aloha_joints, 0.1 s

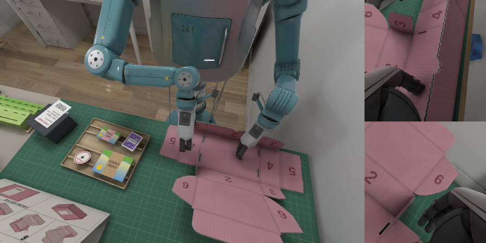R joints 60 14 -81 106 19 -92 89, 444 17 93, 2 10 -99, 100 -6 2, 28, tips 15 25 124, 21 69 125, 4 68 125. L joints 9 27 -13 118 27 -89 -20, 393 251 31, -8 30 -95, -74 62 25, 96, tips 16 8 123, 21 -106 124, 4 -106 125. Torso joints 378. Base. Camera 688 26 630, -51 -7 -86, -16 99 1
[0.150, 0.472, -0.234, 2.063, 0.479, -1.555, -0.342, 1.00, 0.016, 0.008, 0.123, 0.021, -0.106, 0.124, 0.004, -0.106, 0.125, 1.040, 0.248, -1.417, 1.847, 0.340, -1.598, 1.551, 0.29, 0.015, 0.025, 0.124, 0.021, 0.069, 0.125, 0.004, 0.068, 0.125, 0.378, 0.000, 0.000, 0.000]

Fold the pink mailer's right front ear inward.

[0.173, 0.465, -0.260, 2.013, 0.479, -1.583, -0.348, 1.00, 0.016, 0.008, 0.123, 0.021, -0.106, 0.125, 0.008, -0.113, 0.125, 1.021, 0.260, -1.424, 1.932, 0.313, -1.704, 1.601, 0.29, 0.015, 0.025, 0.125, 0.021, 0.068, 0.126, 0.004, 0.068, 0.125, 0.377, 0.000, 0.000, 0.000]
